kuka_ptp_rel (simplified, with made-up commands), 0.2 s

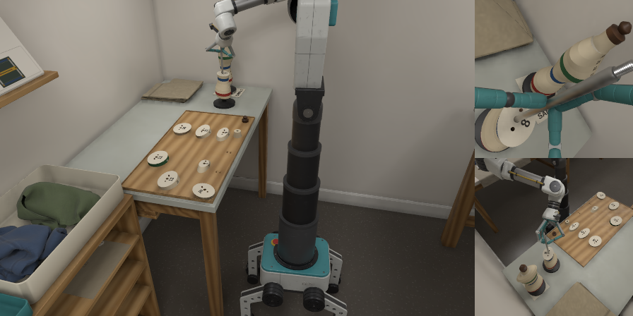R joints 44 89 -59 110 -146 83 1, 433 -677 1078, 24 -73 -64, -89 -43 15, 5, tips 0 -14 166, 6 4 166, -3 3 167. Torso joints 529. Base. Camera 44 1159 1652, 15 -83 -55, -99 -16 -3

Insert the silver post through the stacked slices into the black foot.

PTP_REL {A1 -0.12, A2 -0.08, A3 -0.08, A4 -0.05, A5 -0.13, A6 -0.09, A7 0.16}
GRIP(0.0)
